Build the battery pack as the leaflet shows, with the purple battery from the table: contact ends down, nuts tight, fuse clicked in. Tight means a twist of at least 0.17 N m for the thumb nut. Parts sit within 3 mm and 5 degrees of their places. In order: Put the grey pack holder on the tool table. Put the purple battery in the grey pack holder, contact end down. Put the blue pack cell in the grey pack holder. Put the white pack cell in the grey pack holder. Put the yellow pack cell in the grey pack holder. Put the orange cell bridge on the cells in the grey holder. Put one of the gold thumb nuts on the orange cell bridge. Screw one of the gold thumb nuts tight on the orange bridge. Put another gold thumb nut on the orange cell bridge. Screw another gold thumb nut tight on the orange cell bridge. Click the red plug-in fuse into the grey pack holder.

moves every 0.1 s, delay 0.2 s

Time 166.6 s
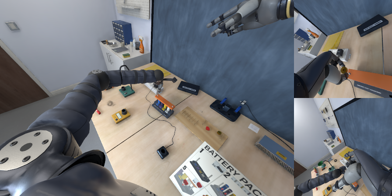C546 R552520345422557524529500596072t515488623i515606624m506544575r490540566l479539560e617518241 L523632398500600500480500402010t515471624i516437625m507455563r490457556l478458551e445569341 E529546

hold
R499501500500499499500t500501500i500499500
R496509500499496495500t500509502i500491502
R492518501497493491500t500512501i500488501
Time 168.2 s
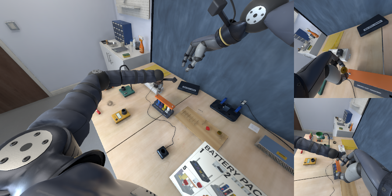C546 R538556346470595494481500598008t515529625i515561626m506544575r490540566l479539560e604520260 L523632398500600500480500402010t515471624i516437625m507455563r490457556l478458551e445568341 E529546

R487529500504489485500t500502499i500498499m499500500r499500500l500500499e487498511
R486530500505489485500t500509498i500494498m500500499r500500499l500501499e487497510
R486529499506489486500t501513496i501490496m500500497r500500497l500500498e487498510
R486529499506489486500t502516494i503486494l501500497
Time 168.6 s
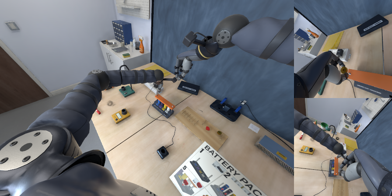C546 R533570346493600497465500594000t516537623i517553623m506544573r490540565l479539559e599520264 L523632398500600500480500402010t515471624i516437625m507455563r490457556l478458551e445569341 E529546

R487529499507489486500t500495502i499507502m500500502r500500502l500500501
R487530499507488486500t499494502i498509503m500499503r500500502
R487530498508488487500m500500503r500500502l500500502
R487530498509489488500r500500501l500500501e485500509
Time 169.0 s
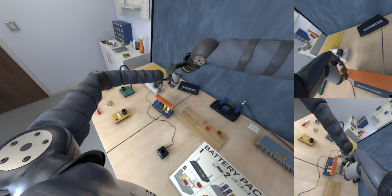C546 R528582346514599507450500586000t515537623i517555624m506543573r490540565l479539559e593520269 L523632398500600500480500402010t515471624i516437625m507455563r490457556l478458551e445569341 E529546

R488531498509489488500e484500509
R488530498509489488500r500500501
R488531499510489488500
R488532499511489489500
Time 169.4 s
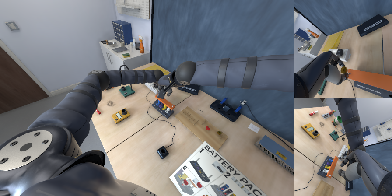C546 R523597347530592526434500575002t515534624i516559626m506544574r490540566l478539560e587521273 L523632398500600500480500402010t515471624i516437625m507455563r490457556l478458551e445568341 E529546

R490533500511489490500
R493535503511489490500e500537514
R498539509510490491500e504547513
R503542514509491493500e507554509
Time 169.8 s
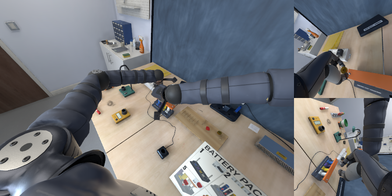C546 R520610348537582543424500565002t515534624i516559626m506544574r490540566l478539560e584531279 L523632398500600500480500402010t515471624i516437625m507455563r490457556l478458551e445569341 E529546

R509541519507494496500e506549505
R514537523504497498500e507545501
R518533525e505541499
R519531525e501532499
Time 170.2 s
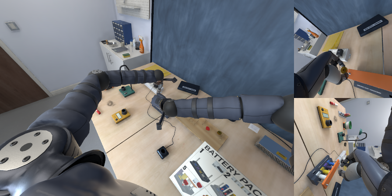C546 R524629357539575554418500558002t515534624i516559626m506544574r490540566l478539560e586552281 L523633398500600500480500402010t515471624i516437625m507455563r490457556l478458551e445569341 E529546

R519526525e496521501
R518519525e495514501 L500500500
R517513523e497516500 L498507500
R516509522e498516499 L497514500
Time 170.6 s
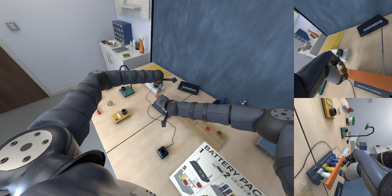C546 R531638367539574554418500558002t515534624i516559626m506544574r490540566l478539560e585562281 L523632398500600500480500402010t515471624i516437625m507455563r490457556l478458551e445569341 E529546

R515508521e495513500 L496517499500499500500
R513507519e494511500 L497516499
R508503512e496507500 L498510500
Re500503499
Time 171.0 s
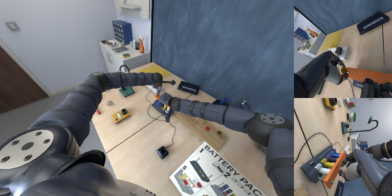C546 R538643377539575554418500558002t515534624i516559626m506544574r490540566l478539560e583568281 L521640398500600500481500402010t515471624i516437625m507455563r490457556l478458551e445572340 E529546

hold
hold
hold
hold
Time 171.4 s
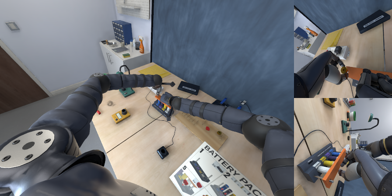C546 R538642377538574555418500558002t515534624i516559626m506544574r490540566l478539560e583569281 L521640398500600500481500402010t515471624i516437625m507455563r490457556l478458551e445572340 E529546

R501503499
R502507499
R502507499
hold
R500502499
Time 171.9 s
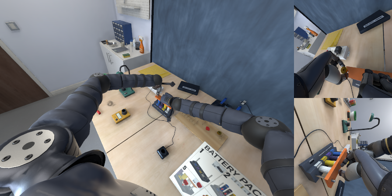C546 R539644377539574555418500558002t515534624i516559626m506544574r490540566l478539560e583571281 L521640398500600500481500402010t515471624i516437625m507455563r490457556l478458551e445572340 E529546

R500503499
R500505499
L500500500
R500506499
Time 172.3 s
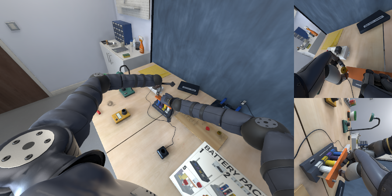C546 R539645377539574555418499558002t515534624i516559626m506544574r490540566l478539560e583571281 L521640398500600500481500402010t515471624i516437625m507455563r490457556l478458551e445572340 E529546

R500507500
hold
R500508499
hold
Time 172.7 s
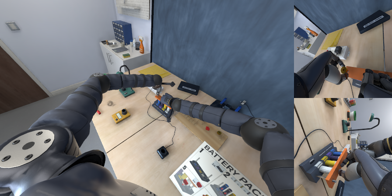C546 R539645378538574556418499558001t515534624i516558625m506544574r490540566l478539560e583572281 L521640398500600500481500402010t515471624i516437625m507455563r490457556l478458551e445572341 E529546

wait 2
L501503502499500500500
Ri500502500 L501505503
L501505502
L500505501
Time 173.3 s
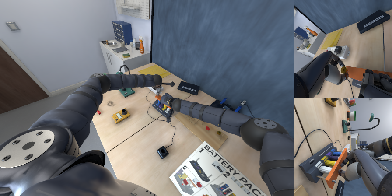C546 R539645378538574556418499558001t515534624i516558625m506544574r490540566l478539560e583572281 L522641398500600500481500402010t515471624i516437625m507455563r490457556l478458551e446572341 E529546

Rt500502500i500498500 L500505501
Rt501507498i501494498m500500498r500500498l501500498 L500505501
Rt502510497i502490497m500500497r500500497 L500507501
Rt500498501i500501501m500500501r500500501l500500501 L500507501
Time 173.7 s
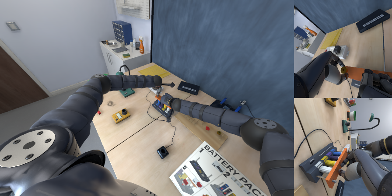C546 R539645378538574556418499558000t515539623i516558625m506544573r490540565l479539559e583572281 L522642399500600500481500402010t515471624i516437625m507455563r490457556l478458551e446573340 E529546

Rm500500502 L500505501
Ri499504501l500500501
Ri499504501
Ri499504501
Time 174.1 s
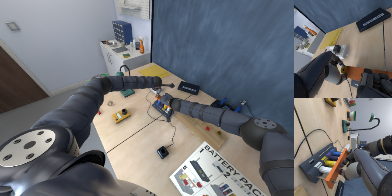C546 R539645378538574556418499558000t515536624i516557625m506544574r490540566l478539560e583572281 L521644399500600500481500402010t515471624i516437625m507455563r490457556l478458551e446574340 E529546

Lt501495499i501505499m500500501r500500501l500500501
Rt501498500 Lt500504500i500496500m500500502r500501502l500501502
Ri500505501 Lt500505500i500495500m500500503r500501502
Ri499505501 Lm500500503r500501502l501501502
Lt501502500i499498500r500500502
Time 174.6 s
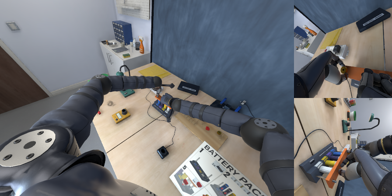C546 R539645378538574556418499558001t515535624i516558625m506544574r490540566l479539559e583572281 L522644399500600500481500402014t515473624i516433625m507455565r490458557l478459553e446574340 E529546

Lm500500502l501500502
Ri499505502 Lt501499500i499502500r500500501
Lt501495499i500506499r500500501
Lt501489498i501512498m500500501
Ri499505501 Lt501486497i502514497r500500501
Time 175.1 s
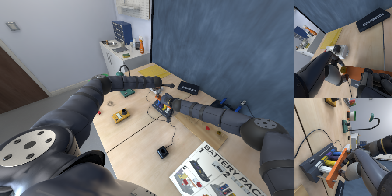C546 R539645378539574556418499558002t515534624i516558626m506544574r490540566l479539559e583572281 L522644399500600500481500402014t516474624i515433625m507455568r490458560l479460555e446574340 E529546

Rt501500501 Lt498488498i502513497m500500501l500500501
Lt497489498m500500501
Lt496488498i503512497
Rt501500500 Lt496488497i504513496
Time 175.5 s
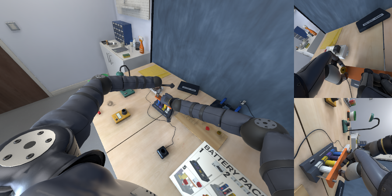C546 R539645378539574556418499558002t515535625i516559626m506544574r490540566l479539559e583572281 L522643399500600500481500402009t515470624i515436625m507455569r490458561l478460556e446574340 E529546

Lt496487497i505514496
R500508500 Lt497486497i505514496m500500501
Rt502500500i500504500 Lt498485497i504514496
Lt499485498i501513497
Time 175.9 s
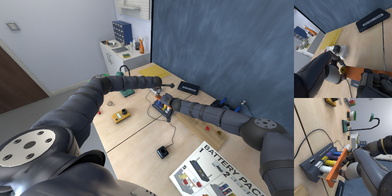C546 R539645378539574556418499558002t515535625i516559626m506544574r490540566l479539559e583572282 L522643399500600500481500402006t509469624i522439625m507455569r490458561l478460556e446574340 E529546

Lt501485498i499512497r500500501
Rt502500500 Lt496498500i503500500
Lt495500500i505497500
Ri500502501 Lt496502500
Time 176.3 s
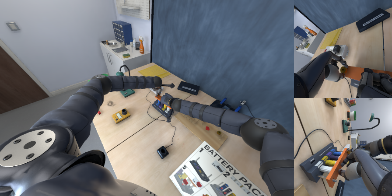C546 R539645378539574555418499558002t514535624i516560625m506544574r490540566l479539559e583572282 L522643399500600500481500402002t501466625i528443625m507455570r490458562l478460556e446574341 E529546

Lt501504499i500494500
Lt508507500i492492500
Rt503500500i500502501 Lt514508500i487492500
Lt514506500i486495500
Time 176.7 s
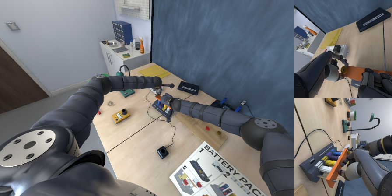C546 R539645378539574555418499558002t514534625i516559625m506544574r490540566l479539559e583572281 L521644399500600500481500402008t502469624i528437625m507455570r490458562l478460556e446574340 E529546

Lt509499499i492502500
Lt504492498i498509499
Lt501487497i501514497
Lt498488498i502514497
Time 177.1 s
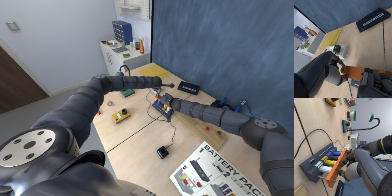C546 R539645378539574556418499558002t515534625i516559625m506544574r490540566l479539559e583572281 L521644399500600500481500402011t516471624i515434625m507455570r490458562l478460556e446574340 E529546

Rt503501499
Lt497489497i503513496
Rt503501500 Lt497488497i504513496
Lt497487497i505514496
